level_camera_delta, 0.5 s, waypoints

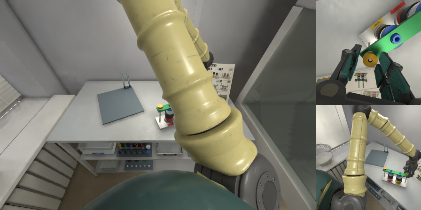R 227 513 592, 0 100 0, -85 -1 53, 41. Head -39 45. Camera 705, 0 71 70, 100 0 0

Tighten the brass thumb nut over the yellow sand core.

R500500500500385499500 E501500
